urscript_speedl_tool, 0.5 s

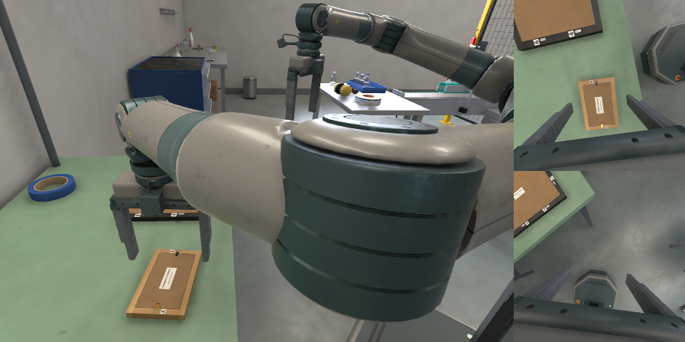R 148 254 844, 0 100 0, 62 0 78, 128. L -154 397 388, 1 100 0, 100 -1 0, 128. Camera 460, 2 48 88, 100 -3 0

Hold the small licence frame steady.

speedl(in_tool([0.000, 0.000, 0.000, 0.00, 0.00, 0.00]), a=5) # right
rq_move(0) # right
speedl(in_tool([0.000, 0.001, -0.002, 0.00, 0.00, 0.00]), a=5) # left
rq_move(0) # left
